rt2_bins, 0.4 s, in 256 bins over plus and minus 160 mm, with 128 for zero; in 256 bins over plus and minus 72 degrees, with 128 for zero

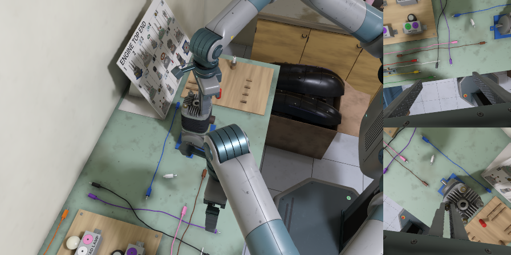R 627 57 1043, 0 0 -100, 53 -85 0, 12. L 505 376 1100, 0 0 -100, 1 -100 0, 128. Base. Camera 466 737 1924, 16 -55 -82, -96 -29 0

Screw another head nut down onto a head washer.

0 128 128 128 128 128 36 255 128 128 128 128 128 128 1 128 128 128
